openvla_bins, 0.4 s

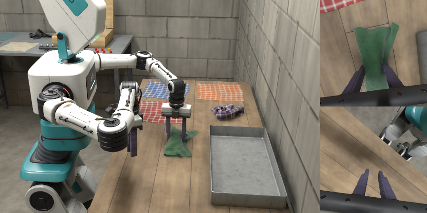R -111 175 1500, 1 91 41, -41 -37 83, 30. L 73 147 1756, 0 91 41, 99 6 -16, 55. Base. Camera 876, 0 -91 -41

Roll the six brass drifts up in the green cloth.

128 128 128 128 128 128 60 128 131 130 128 128 128 104 128 128 128
